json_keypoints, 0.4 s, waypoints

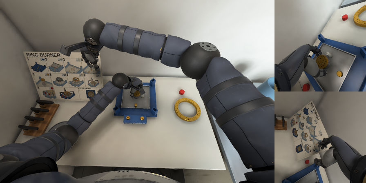R 528 257 284, 1 0 -100, 66 75 0, 44, tips 15 17 124, 23 76 125, 6 76 125, -10 40 66, -22 39 59. L 543 56 75, 0 0 -100, -90 44 0, 60, tips 15 -9 124, 24 -84 125, 6 -84 125, -10 -41 65, -22 -40 58. Base. Head 6 54. Camera 123 7 672, 58 6 -81, 10 -100 0
{"right": {"points": [527.1, 256.6, 403.9, 506.7, 232.5, 283.8, 549.1, 280.5, 284.0], "thumb": [14.9, 17.2, 124.2], "index": [23.5, 76.3, 125.2], "middle": [6.3, 76.4, 125.1], "ring": [-10.2, 40.4, 66.2], "little": [-21.7, 38.7, 59.4]}, "left": {"points": [543.5, 55.4, 195.4, 506.9, 73.5, 75.6, 578.8, 37.7, 75.2], "thumb": [14.6, -8.7, 124.2], "index": [23.8, -84.1, 125.3], "middle": [6.5, -83.9, 125.2], "ring": [-9.8, -41.1, 64.8], "little": [-21.7, -39.7, 57.9]}, "base": [0.0, 0.0, 0.000], "head": [0.099, 0.950]}

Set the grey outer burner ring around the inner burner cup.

{"right": {"points": [528.2, 256.3, 403.4, 506.8, 232.1, 283.5, 549.3, 280.2, 283.4], "thumb": [14.6, 16.9, 124.6], "index": [23.4, 75.5, 124.9], "middle": [6.3, 76.0, 124.4], "ring": [-10.3, 40.6, 64.8], "little": [-21.3, 39.2, 59.4]}, "left": {"points": [536.4, 72.6, 224.7, 499.7, 90.7, 104.9, 572.0, 54.8, 104.5], "thumb": [14.7, -8.5, 124.2], "index": [23.7, -84.3, 125.3], "middle": [6.5, -84.1, 125.3], "ring": [-9.8, -41.0, 65.9], "little": [-20.9, -38.6, 59.9]}, "base": [0.0, 0.0, 0.001], "head": [0.086, 0.950]}
